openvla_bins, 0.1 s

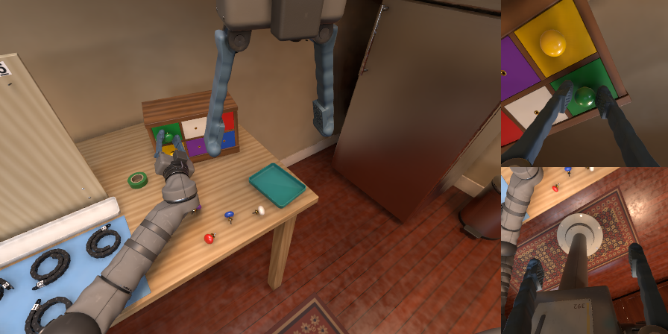R 24 -42 293, 0 71 70, 96 -19 19, 124. L -261 -91 781, -35 -67 66, -75 -23 -62, 34. Camera 1430, 0 -71 -70

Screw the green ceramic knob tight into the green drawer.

128 128 128 128 128 128 255 128 128 128 128 128 128 39
